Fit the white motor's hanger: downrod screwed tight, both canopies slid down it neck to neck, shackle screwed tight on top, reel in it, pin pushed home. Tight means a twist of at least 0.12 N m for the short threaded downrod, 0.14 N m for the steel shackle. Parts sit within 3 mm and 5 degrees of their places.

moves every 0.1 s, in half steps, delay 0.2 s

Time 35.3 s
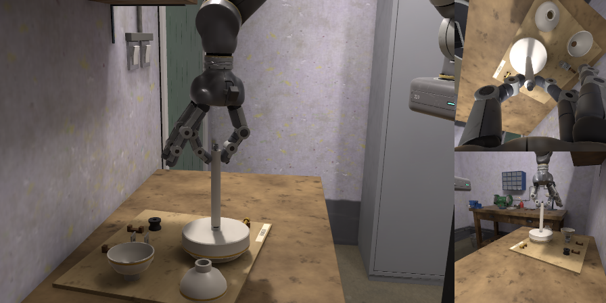C514 R493562492497600499402497481015t500479675i530600675m500517678r470599675e573433498

R500500498500612500500
R500500498502610500500
R500500500502610500500
R500500500500612502500
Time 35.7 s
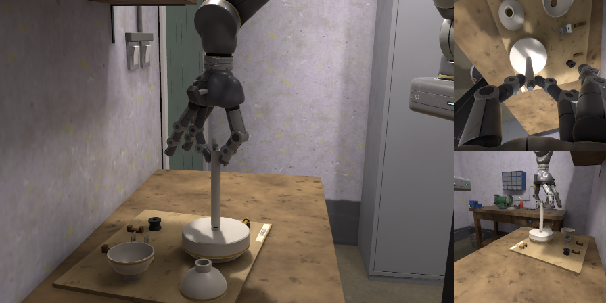C514 R493563492497600502422497563015t500479675i530600675m500517678r470599675e576436488

R500500500500612502500e508532449
R500500500500610500500
R500500500500610500500
R500500500500610500500
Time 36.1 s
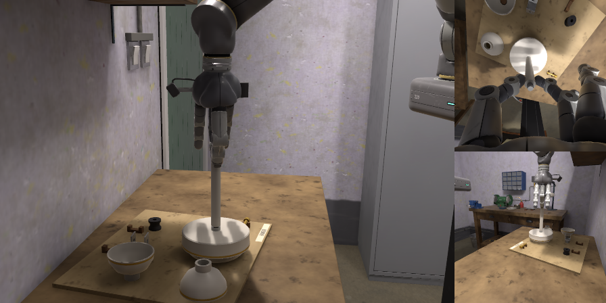C514 R493563492500600504497496600015t500479675i530600675m500517678r470599675e578442477

R500500500500612500500
R500500500500612500500
R500500500500610500500
R500500500500610500500
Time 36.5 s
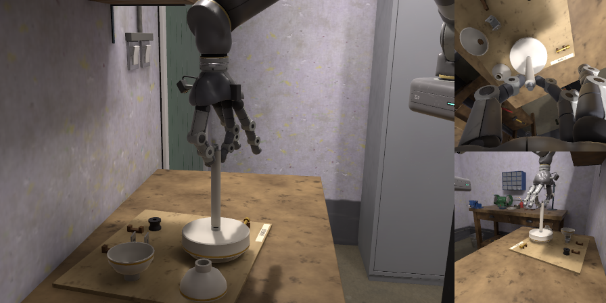C514 R493563491502600502574497567015t500479675i530600675m500517678r470599675e578451468

R500500500500610500500e503548465
R502500500500594500500
R502500500500568500500
R502498500500540500500
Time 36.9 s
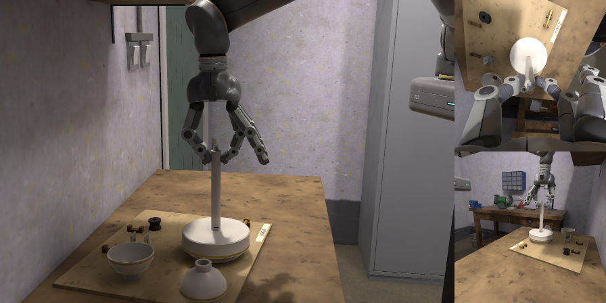C514 R493563491503600500599497490015t500479675i530600675m500517678r470599675e579460461

R502498500500516500500
hold
hold
Rt500511496m500484494
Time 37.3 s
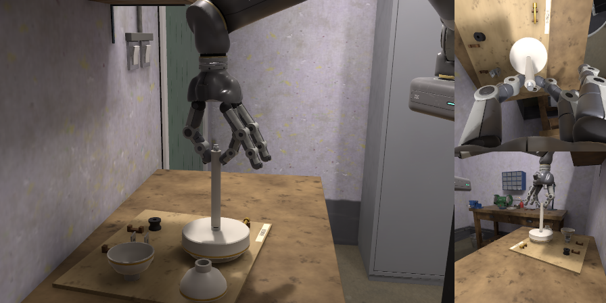C514 R493563491503600499593497464015t500479676i530600675m500517678r470599675e579464458

R502498500500494500500t500503499m500495499
R502500500500476500500t500499500m500501500
R500500500500454500500t500498500m500502500
R500500502500424500500t500497500m500503500
R500500502500402500500t500496500m500504500
